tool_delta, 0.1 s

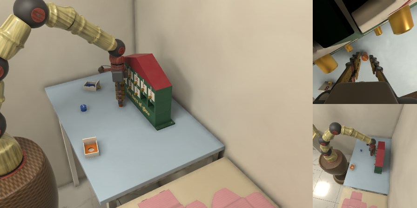R -173 834 1201, 0 100 0, 6 0 -100, 31. Base. Camera 881, 1 59 81, 100 -1 0

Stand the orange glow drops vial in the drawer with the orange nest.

R500500500500500500489 B500500500
